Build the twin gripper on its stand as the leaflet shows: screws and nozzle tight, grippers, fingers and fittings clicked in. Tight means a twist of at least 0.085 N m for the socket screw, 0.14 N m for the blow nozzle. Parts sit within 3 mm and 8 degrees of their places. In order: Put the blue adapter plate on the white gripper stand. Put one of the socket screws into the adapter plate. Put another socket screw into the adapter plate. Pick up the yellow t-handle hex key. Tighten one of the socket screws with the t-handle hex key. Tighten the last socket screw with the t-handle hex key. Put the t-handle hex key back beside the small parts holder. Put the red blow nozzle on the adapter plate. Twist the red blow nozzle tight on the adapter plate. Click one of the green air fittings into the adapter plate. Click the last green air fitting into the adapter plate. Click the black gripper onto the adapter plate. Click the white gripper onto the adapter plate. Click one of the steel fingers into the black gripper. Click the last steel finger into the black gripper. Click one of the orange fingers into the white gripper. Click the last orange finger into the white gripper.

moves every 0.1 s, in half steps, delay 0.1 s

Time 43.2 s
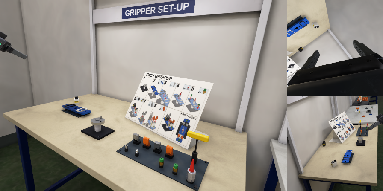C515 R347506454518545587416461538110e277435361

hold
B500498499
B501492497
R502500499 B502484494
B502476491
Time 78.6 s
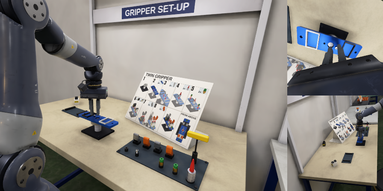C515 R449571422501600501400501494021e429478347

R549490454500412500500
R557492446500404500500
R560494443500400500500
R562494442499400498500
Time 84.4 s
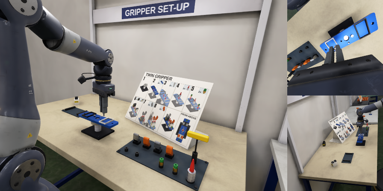C515 R460565415500600499428501569009e430477341

R488512510500478500500
R499504502500494500500
hold
hold
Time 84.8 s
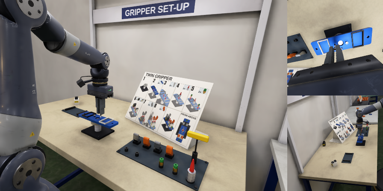C515 R457568418500600499415501552009e430477344

hold
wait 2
R499506498
R499514498
R499516498
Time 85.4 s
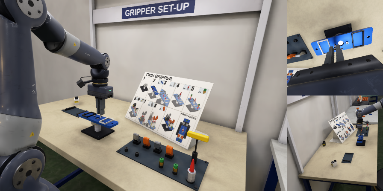C515 R457569418500600500415500552009e430477344

R502514499
hold
hold
hold
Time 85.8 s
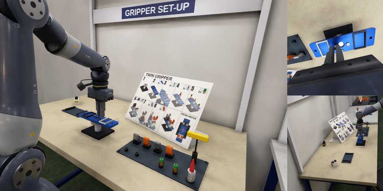C515 R457571418500600500415500552009e430478345

R499500498
hold
R500506500
R500512500
R502514499
R501512498502506499500
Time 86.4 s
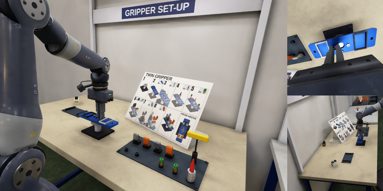C515 R457573418500600500415500552009e431478346

R501512498500542500500
R499512498498582501500
R500512500498602501500
R500510500500606500500
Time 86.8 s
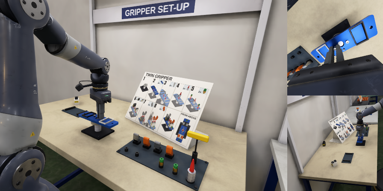C515 R456573418500600500442500581009e431478346

R500508500500606500500
R500502500500606500500
R500502500500608500500
R500502500500606500500
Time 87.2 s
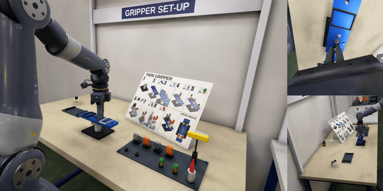C515 R457574418500600500527500596008e431478346

R500502500500604500500
R500502500500606500500
R500502500500606500500
R500502500500606500500
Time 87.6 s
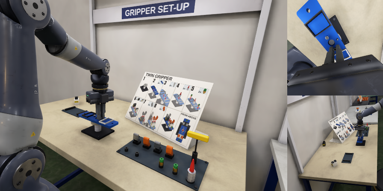C515 R457574418500600500587500550008e431478346

R500502500500608500500
R500502500500606500500
R500502500500602500500
R500502500500604500500
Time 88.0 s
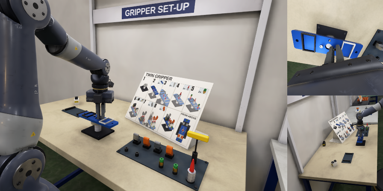C515 R457574418500600500599500483008e431478346

R500502500500606500500
R500502500500606500500
R500502500500604500500
R500502500500604500500
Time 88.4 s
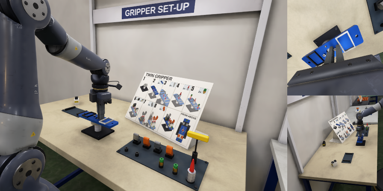C515 R457574418500600500550500413008e431478346

R500502500500606500500
R500502500500604500500
R500502500500606500500
R500502500500606500500
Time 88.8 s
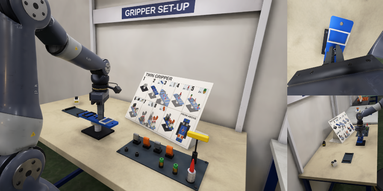C515 R457574418500600500484500401008e431478346

R500502500500606500500
R501502502500606500500
R501502502500604500500
R501502502500606500500
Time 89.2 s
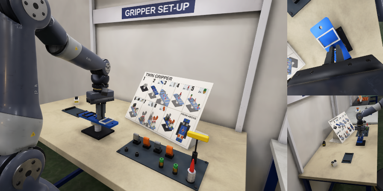C515 R457575417500600499414500450008e431478346

R501502502502606499500
R501502502501600498500
R501502502499562498500
R501502502500522500500
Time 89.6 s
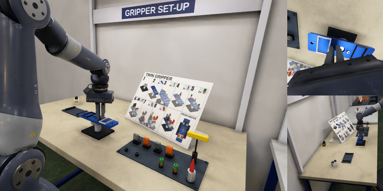C515 R457575417500600500401500513008e431478346

hold
hold
R500500500
R500500500502500499510
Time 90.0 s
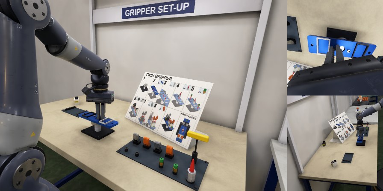C515 R457575417500600499401500514008e431478346

R500500500502500499505
R502500499500500500500
hold
hold
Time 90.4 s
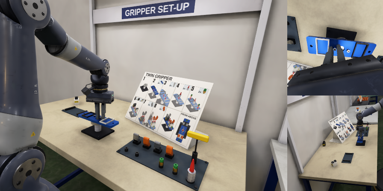C515 R457575418500600500401500515013e431478346

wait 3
R499478498500496500500
R499454498500490500540
R498430501500470500540
R495424504500452500540
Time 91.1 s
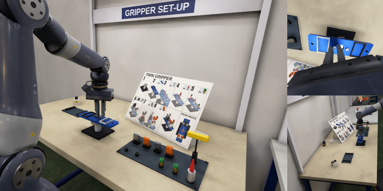C515 R456568418500600500400500508023e430477343

R491436505500440500540
R489454505500432500533
R490488507500432500500
R490520507500430500500
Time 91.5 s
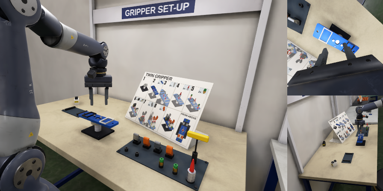C515 R455557419500600500405500469055e429477341

R493550504501432502500
R494566502501434502500
R496564501500450500500
R498548501500470500500
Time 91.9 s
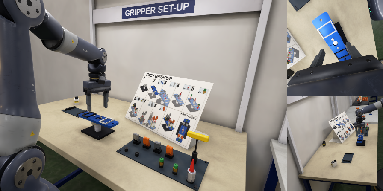C515 R453566420500600500432500427070e429477344

R500526500500486500500
hold
hold
hold
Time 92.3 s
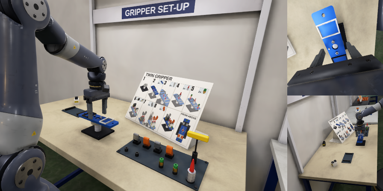C515 R452572421500600500443500418070e430478347

hold
R500508500
R500516500
R499520498
R499518498
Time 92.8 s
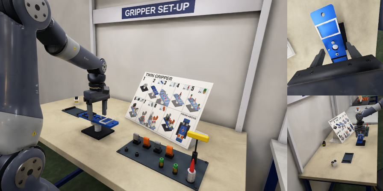C515 R452575421500600500443500418070e430478348

R500512500
hold
R501498498502498501500
R501498498502498501482
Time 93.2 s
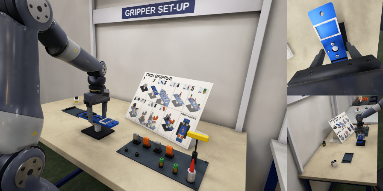C515 R452577421500600500444500417070e431478348

R501500498500500500500
hold
hold
hold
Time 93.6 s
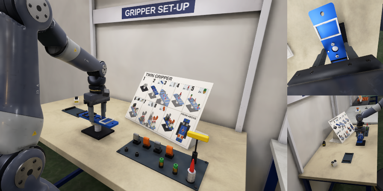C515 R452577421500600500444500417058e431478348

hold
R500500500500500500512
hold
hold
R501498498
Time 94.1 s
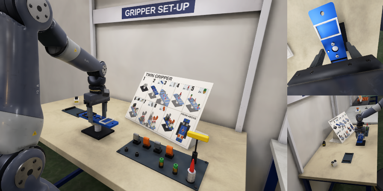C515 R452577421500600500444500417070e431478349

hold
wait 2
R507480496500496500500
R518462491500488500500
R545462474500464500500
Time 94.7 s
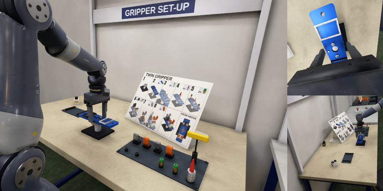C515 R453574420500600500446500416070e430478346

R572472460500436500464
R590476451502418499500
R601476445502406499500
R601476445500404500500
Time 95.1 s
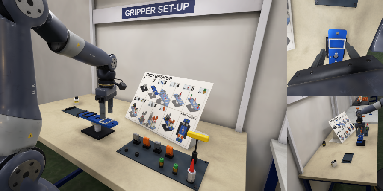C515 R467568413500600501484501401059e431477342

R605476444499398498500
R605476444499398498500
R608476441499398498500
R608478441499398498500
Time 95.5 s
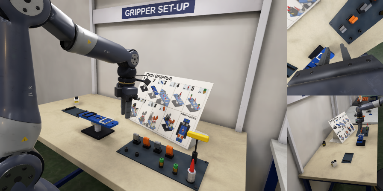C515 R492562400499600501562501422034e437478341

R608482441499396498500
R608484443499396498500
R612488442501396498500
R610494441501398498500
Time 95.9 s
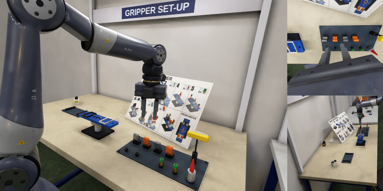C515 R516558387499600501599501487034e448480343

R612498440499396498500
R607504444499398498500
R605510444499400498500
R585514454499424498500
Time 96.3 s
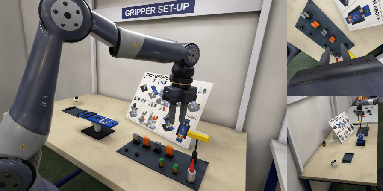C515 R536558376499600501585501552034e460484344

R563514467499448498500
R534508482501472498500
hold
hold
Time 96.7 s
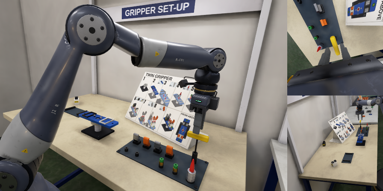C515 R551561368499600501557500582034e471490343

hold
hold
R500514500
R500528500498500499500
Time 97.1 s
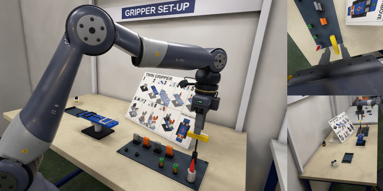C515 R551561368500600501556499583034e471490343

R498534501
R498532501
R498528499
R499524498
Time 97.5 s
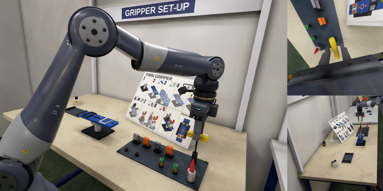C515 R551568368500600500556500583034e471490344

R499512498
hold
hold
R498498501500502500466
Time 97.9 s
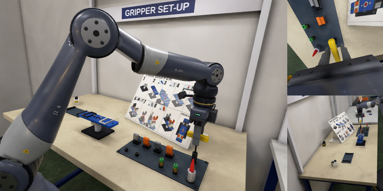C515 R551571368500600500556500583034e472491344

hold
hold
hold
hold
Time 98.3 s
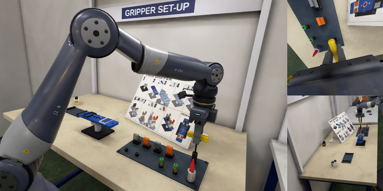C515 R551571368500600500557500582015e472491344

hold
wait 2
R499474498
R498450501
R491436505500498500500
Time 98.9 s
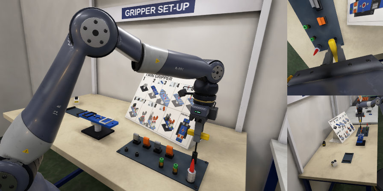C515 R551567368500600500557500582015e472491344

R480438510500492500500
R451452525500480500500
R428472538500470500500
R410482547501462502500
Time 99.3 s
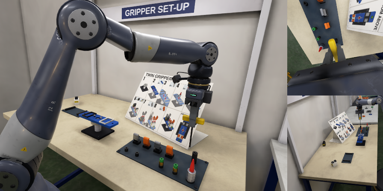C515 R542556373501600499545500589015e462486344

R401484552501456502500
R399484553500454500500
R399482553500454500500
R401482552501456502500
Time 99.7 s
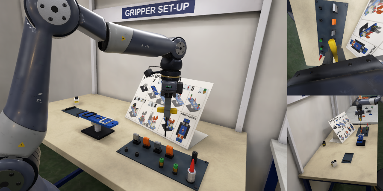C515 R523553384501600499517501598015e451481343

R401484552501456502500
R399486553501454502500
R399486553501454502500
R399486555501456502500
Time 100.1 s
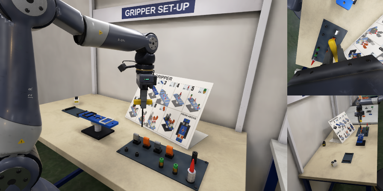C515 R501550395501600499483501599015e438478341

R401488554501456502500
R399490555501454502500
R399492555501454502500
R399496555501454502500
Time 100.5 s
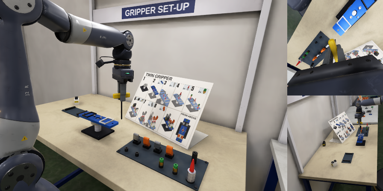C515 R476547409501600499447501585015e430477338

R401498554501456502500
R403500551501456502500
R408504550501458502500
R428506540501468502500
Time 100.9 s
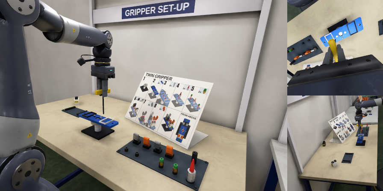C515 R457547419501600499425501566015e429477339

R450504529501480502500
R473502516
hold
hold
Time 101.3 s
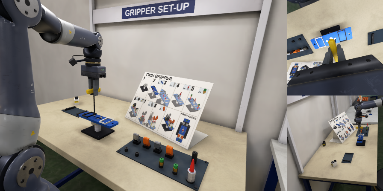C515 R448548424500600499417501556015e428477342

hold
R501498498
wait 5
R501500498
hold
hold
R502498499
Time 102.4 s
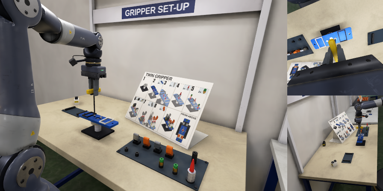C515 R448548424500600499418501557015e428477342

R502504499502498499500
R501514498
R499520498
R499518498
R502512499
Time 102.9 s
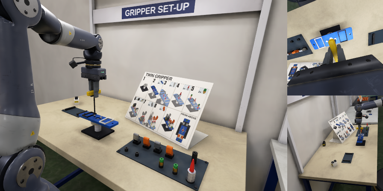C515 R448551424500600500417500556015e428477342

R502504499
hold
R502500499502500499500
hold
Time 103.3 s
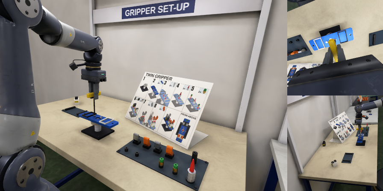C515 R448552424500600500417500556015e428477343

hold
R502500499502546499500
R502502499500592500500
R502502499500610500500
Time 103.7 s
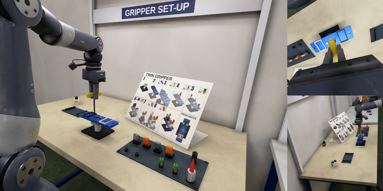C515 R448552424499600500432499574015e428477342

R500502500499608498500
R500502500499606498500
R502502499500606500500
R502502499500610500500
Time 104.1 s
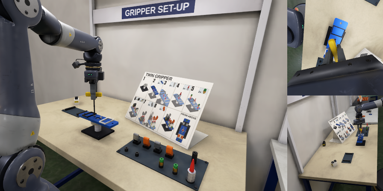C515 R448552424500600500506500600015e428477343

R502502499500612500500
R502502499500610500500
R502502499500608500500
R502502499499610498500
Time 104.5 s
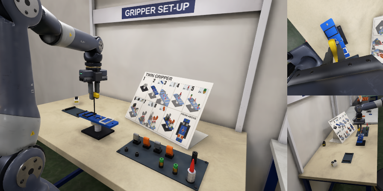C515 R448553424499600500584500555015e428477343

R502502499499608498500
R501502498500608500500
R501502498500608500500
R502502499500610500500
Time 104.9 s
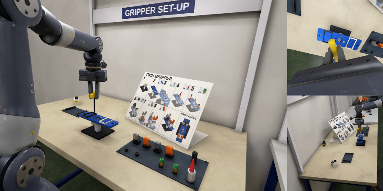C515 R448553424500600501597500477015e428477342

R502500499500610500500
R502502499500608500500
R500502500500610500500
R500500500500610500500
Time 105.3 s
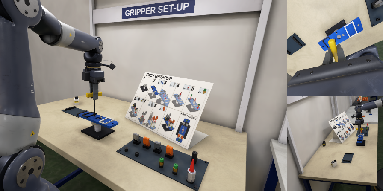C515 R448553424500600500558501419015e428477342

R500500500500610500500
R502500499500610500500
R502502499500608500500
R500502500500610500500
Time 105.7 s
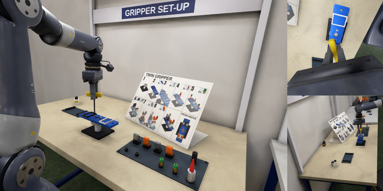C515 R448553424500600500481500402015e428477343

R500502500502612499500
R500502500502612499500
R502500499500608500500
R502500499500606500500
